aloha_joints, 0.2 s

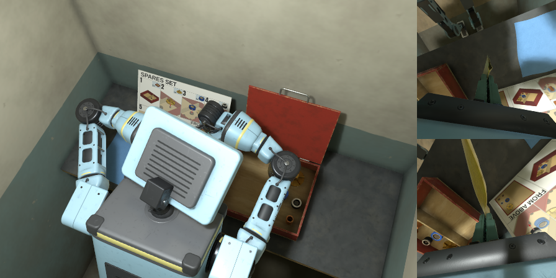R joints 117 11 -83 89 -87 97 -68, 478 7 204, 0 1 -100, 55 83 1, 2. L joints 120 34 -83 135 101 -94 68, 316 111 203, 1 1 -100, 55 84 1, 2. Torso joints 435. Base. Camera -157 -347 1591, 40 24 -88, 38 -92 -8
[2.093, 0.599, -1.450, 2.351, 1.764, -1.646, 1.187, 0.02, 2.037, 0.195, -1.457, 1.554, -1.514, 1.686, -1.189, 0.02, 0.435, 0.000, 0.000, 0.000]

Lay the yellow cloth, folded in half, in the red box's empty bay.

[2.106, 0.534, -1.460, 2.317, 1.770, -1.637, 1.375, 0.01, 2.038, 0.156, -1.457, 1.470, -1.521, 1.689, -1.391, 0.02, 0.435, 0.000, 0.000, 0.000]
